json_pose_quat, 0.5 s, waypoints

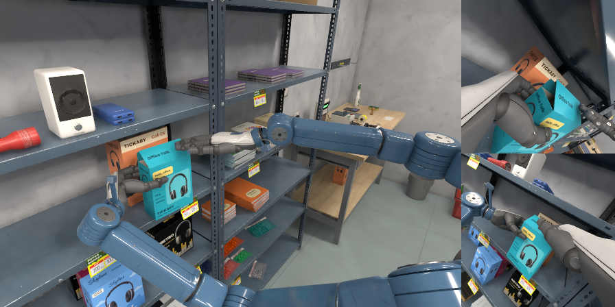R 669 574 1311, 3 43 -90, 38 83 40, 41, tips 79 147 105, 37 202 141, 7 217 145, -25 206 138, -57 175 121. L 688 765 1302, 67 -73 -11, -74 -68 -1, 69, tips 22 -18 177, 29 -108 178, 6 -108 178, -18 -108 172, -39 -108 155. Camera -164 589 1776, 90 -9 -42, -9 -100 1
{"right": {"position": [0.669, 0.574, 1.311], "rotation": [0.030, -0.193, -0.957, -0.216], "gripper": 0.041, "thumb": [0.079, 0.147, 0.105], "index": [0.037, 0.202, 0.141], "middle": [0.007, 0.217, 0.145], "ring": [-0.025, 0.206, 0.138], "little": [-0.057, 0.175, 0.121]}, "left": {"position": [0.688, 0.765, 1.302], "rotation": [0.264, 0.681, -0.304, 0.611], "gripper": 0.069, "thumb": [0.022, -0.018, 0.177], "index": [0.029, -0.108, 0.178], "middle": [0.006, -0.108, 0.178], "ring": [-0.018, -0.108, 0.172], "little": [-0.039, -0.108, 0.155]}}

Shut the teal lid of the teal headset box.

{"right": {"position": [0.679, 0.584, 1.288], "rotation": [0.029, -0.194, -0.956, -0.217], "index": [0.038, 0.205, 0.135], "middle": [0.007, 0.218, 0.144], "ring": [-0.025, 0.206, 0.139], "little": [-0.057, 0.174, 0.121]}, "left": {"position": [0.688, 0.765, 1.301], "rotation": [0.265, 0.682, -0.303, 0.611], "gripper": 0.054, "thumb": [0.021, -0.041, 0.174], "index": [0.030, -0.096, 0.177], "middle": [0.006, -0.102, 0.177], "ring": [-0.017, -0.106, 0.173], "little": [-0.039, -0.107, 0.155]}}
